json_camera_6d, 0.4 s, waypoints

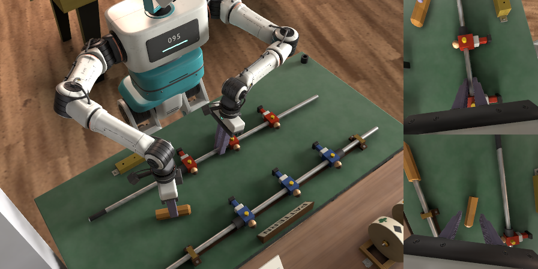R -90 213 1265, 6 63 78, -20 -75 63, 54. L 62 49 1445, -14 72 68, -52 -64 56, 15. Base. Camera 1172, -7 -63 -77
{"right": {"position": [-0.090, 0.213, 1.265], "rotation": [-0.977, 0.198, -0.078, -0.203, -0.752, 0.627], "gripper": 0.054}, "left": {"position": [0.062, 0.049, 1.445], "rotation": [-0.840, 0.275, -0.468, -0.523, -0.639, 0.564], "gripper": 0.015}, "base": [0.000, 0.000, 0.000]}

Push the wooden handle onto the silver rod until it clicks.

{"right": {"position": [-0.088, 0.241, 1.299], "rotation": [-0.984, 0.171, -0.054, -0.167, -0.759, 0.629], "gripper": 0.054}, "left": {"position": [0.061, 0.049, 1.445], "rotation": [-0.841, 0.273, -0.467, -0.521, -0.640, 0.565], "gripper": 0.000}, "base": [0.000, 0.000, 0.000]}
